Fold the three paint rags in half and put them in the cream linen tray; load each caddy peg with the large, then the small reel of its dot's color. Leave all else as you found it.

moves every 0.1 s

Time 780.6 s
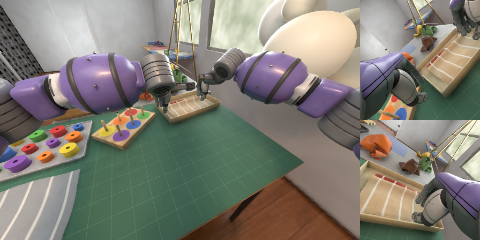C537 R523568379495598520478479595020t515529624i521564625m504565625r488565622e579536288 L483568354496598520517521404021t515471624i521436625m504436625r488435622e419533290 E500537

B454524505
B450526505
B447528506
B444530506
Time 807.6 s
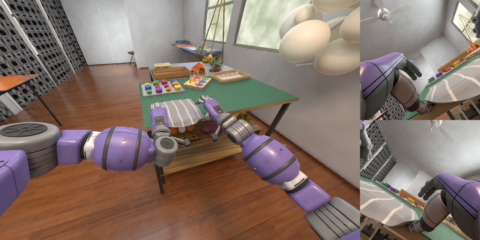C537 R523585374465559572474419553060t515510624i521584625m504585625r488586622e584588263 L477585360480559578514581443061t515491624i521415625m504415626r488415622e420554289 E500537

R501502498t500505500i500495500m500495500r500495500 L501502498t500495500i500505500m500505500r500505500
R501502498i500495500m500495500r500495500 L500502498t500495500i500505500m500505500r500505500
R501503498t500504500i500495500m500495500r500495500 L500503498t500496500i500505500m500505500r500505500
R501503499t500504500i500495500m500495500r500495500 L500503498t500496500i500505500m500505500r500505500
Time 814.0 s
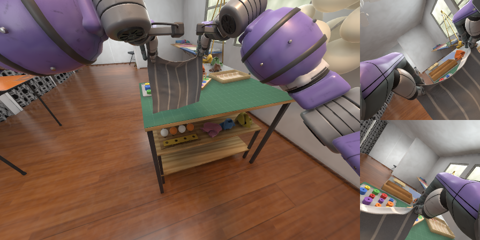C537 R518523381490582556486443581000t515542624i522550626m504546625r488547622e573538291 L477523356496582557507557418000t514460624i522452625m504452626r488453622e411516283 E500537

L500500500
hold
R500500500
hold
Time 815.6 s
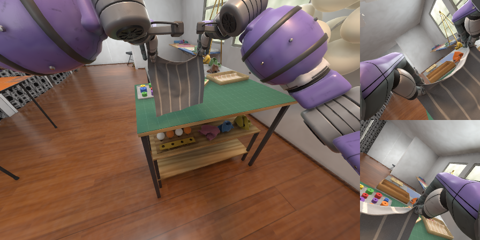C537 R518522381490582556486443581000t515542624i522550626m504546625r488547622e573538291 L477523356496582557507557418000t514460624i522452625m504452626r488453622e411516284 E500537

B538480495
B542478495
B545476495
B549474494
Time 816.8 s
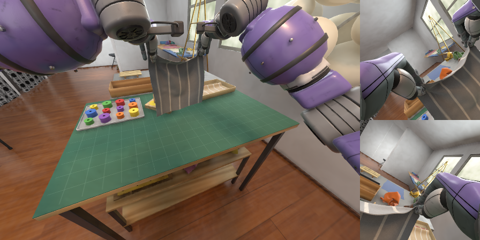C537 R518522381490582556486443581000t515542624i522550626m504546625r488547622e573538291 L477523356496582557507557418000t514460624i522452625m504452626r488453622e411516283 E500537

B562467493
B563467492
B561468492
B559469493
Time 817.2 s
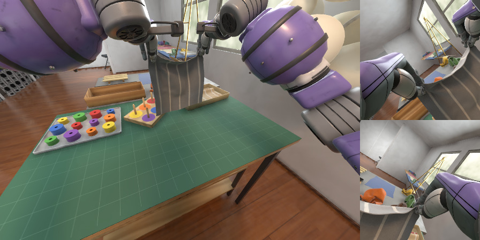C537 R518522381490582556486443581000t515542624i522550626m504546625r488547622e573538291 L477523356496582557507557418000t514460624i522452625m504452626r488453622e411516283 E500537

B556471494
B554472494
B550474494
B545476494
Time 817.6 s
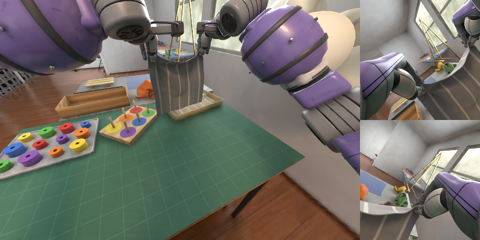C537 R518523381490582556486443581000t515542624i522550626m504546625r488547622e575538293 L477523356495582557507557418000t514460624i522452625m504452626r488453622e412516286 E500537

B542478495
B538481495
B533483496
B528485497
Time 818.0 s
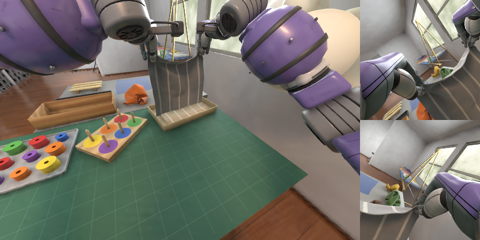C537 R518522381490582556486443581000t515542624i522550626m504546625r488547622e573538291 L477523356496582557507557418000t514460624i522452625m504452626r488453622e411516283 E500537

B522488498
B516492498
B511495498
B506497499
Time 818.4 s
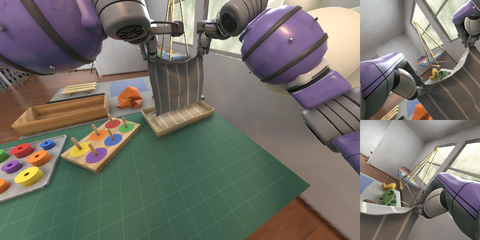C537 R518522381490582556486443581000t515542624i522550626m504546625r488547622e573538291 L477523356495582557507557418000t514460624i522452625m504452626r488453622e411516284 E500537

hold
hold
hold
hold
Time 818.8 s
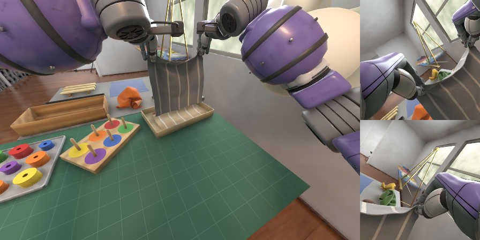C537 R518522381490582556486443581000t515542624i522550626m504546625r488547622e573538291 L477523356496582557507557418000t514460624i522452625m504452626r488453622e411516284 E500537

hold
hold
hold
hold
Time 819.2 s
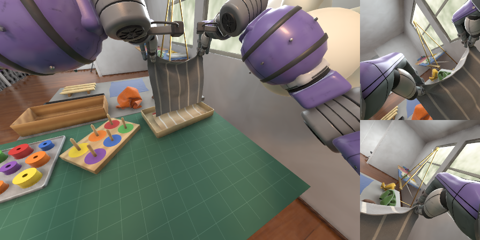C537 R518522381490582556486443581000t515542624i522550626m504546625r488547622e573538291 L477523356496582557507557418000t514460624i522452625m504452626r488453622e411516283 E500537

hold
hold
hold
hold
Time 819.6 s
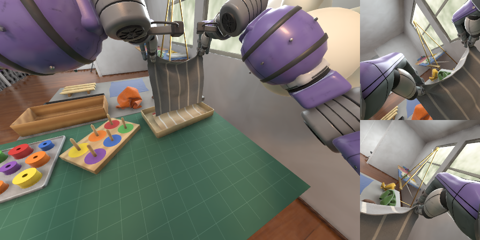C537 R518522381490582556486443581000t515542624i522550626m504546625r488547622e573538291 L477523356496582557507557418000t514460624i522452625m504452626r488453622e411516283 E500537

hold
hold
hold
hold
R502500498499499500500 L502500498499499500500
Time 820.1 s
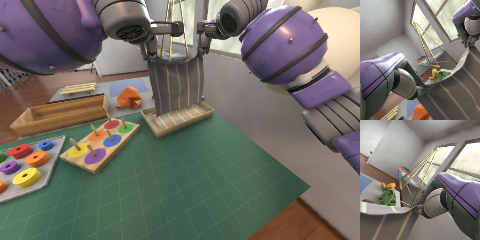C537 R518522381490582556486443581000t515542624i522550626m504546625r488547622e573538291 L477523356496582557507557418000t514460624i522452625m504452626r488453622e411516283 E500537

R504501496498499500500 L505501496498498500500
R507502495496498499500 L509501494496497500500
R509504493495497499500 L510503492495497499500
R510505492495497499500 L511505491495496499500
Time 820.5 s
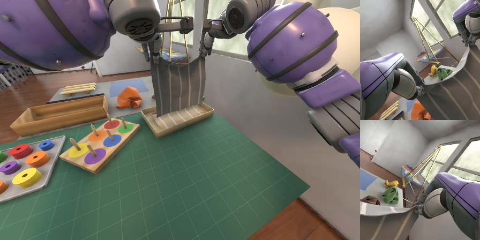C537 R521523378489585551482447583000t515542624i522550626m504546625r488547622e576537290 L480524353494585553510553416000t514460624i522452625m504452626r488453622e415514285 E500537

R509507493495497499500 L511507492495496500500
R508509494496497499500 L510508493495496500500
R508510495497498499500 L508509495496497500500
R505512497498498500500 L506512497498498500500
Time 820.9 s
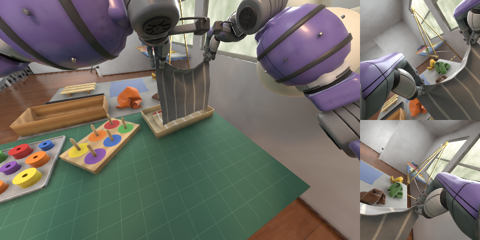C537 R525527375488588546478453585000t515543624i522551626m504547625r488547622e580539288 L484527350491588546515547413000t514460624i522452625m504452626r488453622e420514287 E500537

R503513499499498500500 L503514499500498500500
R502515500 L502515500500498500500
R501516500500499500500 L501515500e500503501
R498513504500499500500 L498513504500499500500
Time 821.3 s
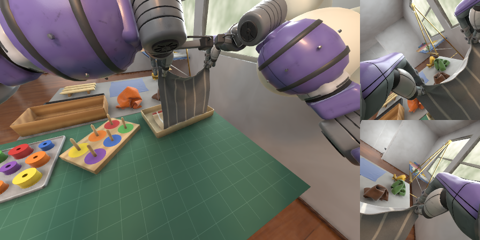C537 R526534375487588545476453585000t515543624i522551626m504547625r488547622e582543287 L485534349490588546517547413000t514460624i522452625m504452626r488453622e421516289 E500537

R495509509500499500500 L495510509
R493508513500499500500 L492508513500499500500
R492508514500499500500 L492507514500498500500
R492509513501499500500 L492509512
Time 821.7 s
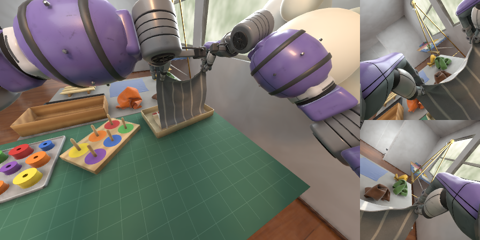C537 R523538380486588545475453585000t515543624i522551626m504547625r488547622e579544288 L482538354489588546519547414000t514460624i522452625m504452626r488453622e420519289 E500537

R493509511502499500500 L493510511501499500500
R493511510502499500500 L493510511502499500500
R493511510502499501500 L493510510503499500500
R493511510502499501500 L493511510
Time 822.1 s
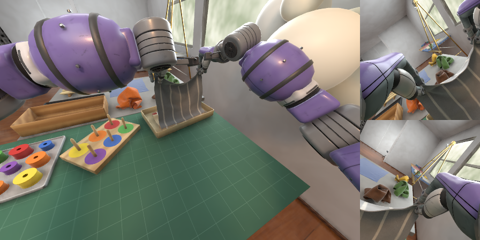C537 R520542385485587547474451583000t515543624i522550626m504547625r488547622e576546290 L479542359488587548521549415000t514460624i522452625m504452626r488453622e419522289 E500537

R494511510 L494511510502500501500
R494511510501499500500 L494511510
R494511509502499501500 L494512509501499500500
R493512509e496500502 L494512509501499500500e498504500
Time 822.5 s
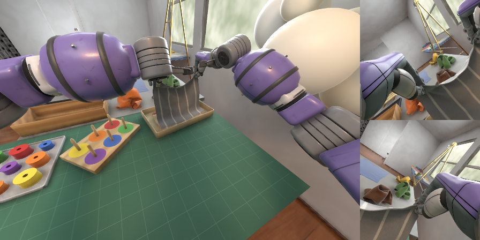C537 R517547389484586549473449581000t515543624i522550626m504547625r488547622e572548291 L477547364488586549521551416000t514460624i522452625m504452626r488453622e418526289 E500537

R494512510501499500500 L494511509502499500500
R494510509502499500500 L494511509
R493512509 L493512510501499500500
R494512510502500501500e494501502 L493512510502499501500
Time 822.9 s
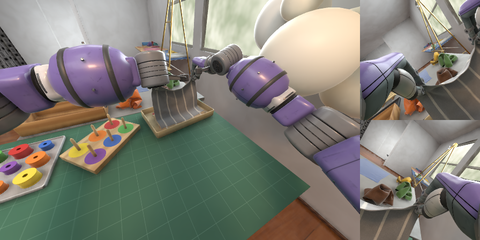C537 R515551393483585550473447580000t515543624i522550626m504547625r488547622e570548292 L474551367487585551522552418000t514460624i522452625m504452626r488453622e417528289 E500537

R494511510e494498502 L494511510
R494510509502501500500e492499503 L494511509502499500500
R493511509502501501500 L493511510502499500500
R494512510502501501500 L493512510502499501500
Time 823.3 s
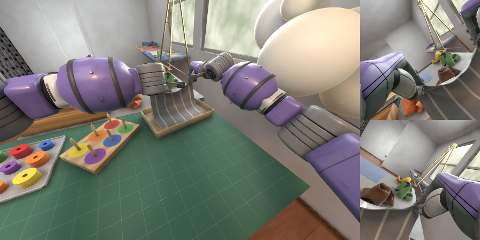C537 R511557398483583553474445579000t515543624i522550626m504547625r488547622e566548293 L471557372485583553522555420000t514460624i522452625m504452626r488453622e417531290 E500537

R494512510503501501500 L494511510503500501500
R493511510504501501500 L494511510504500501500
R492510511505501501500 L493510510505501501500
R492511511505501502500 L492511511505501501500
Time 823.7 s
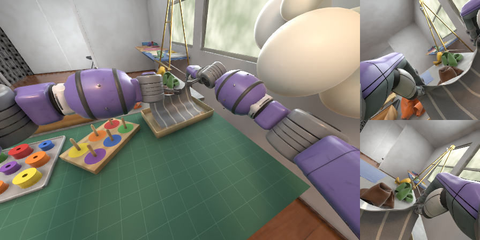C537 R508562403482580557476440576000t515542624i522550626m504547625r488547622e561551293 L468562377484580558521560423000t514460624i522452625m504452626r488453622e416535289 E500537

R493512510505501502500 L493511510505501501500e498506499
R496512507504501501500 L496513507504501501500e500505500
R497512504 L497513504
R498513502e497502500 L499513502
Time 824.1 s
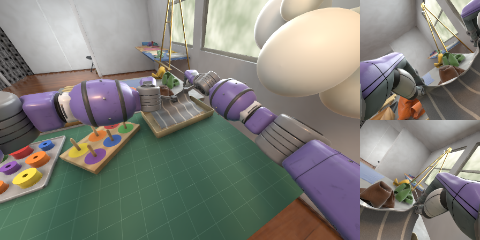C537 R506567406481577561478436573000t515542624i522550626m504547625r488547622e556554293 L466567380484577562520564426000t514460624i522452625m504452626r488453622e416538289 E500537

R499513502e499500500 L499512501
R501509501 L500510501
R500506500 L500507501
R500504500
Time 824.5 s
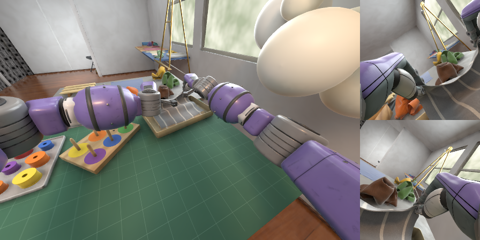C537 R506571407481577562478436573000t515542624i522550626m504547625r488547622e556554293 L466571381484577562520564426000t514460624i522452625m504452626r488453622e416540289 E500537

hold
hold
hold
R501500500499500500500 L500501499499500500500
L500501499498500500500
